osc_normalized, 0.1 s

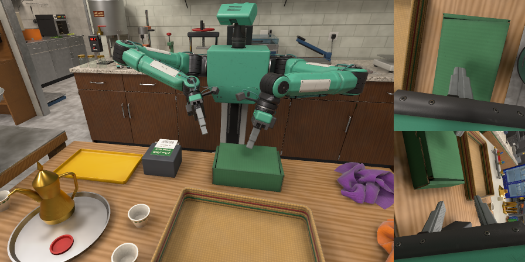R 622 -105 144, 78 37 -50, 55 -2 83, 53. L 695 67 129, 26 -28 -93, -96 0 -27, 0. Base. Camera 1366 11 529, -87 -17 -47, -18 98 -2

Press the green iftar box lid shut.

[-0.023, -0.146, 0.011, -0.028, -0.017, -0.041, 0.08, -0.069, -0.002, -0.024, -0.005, 0.053, 0.000, 0.94, 0.000, 0.000, 0.000]
